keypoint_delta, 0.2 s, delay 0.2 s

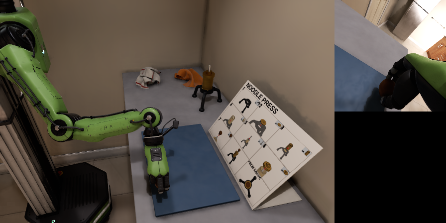R -17 620 462, 0 100 0, 17 0 -99, 36, tips 15 20 124, 24 71 125, 6 71 125, -10 43 56. Base. Camera 701, 0 58 81, 100 0 0

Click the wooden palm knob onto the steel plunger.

R495498498504499486499499515t501514498i499493499m500493498r500500500 B517500516
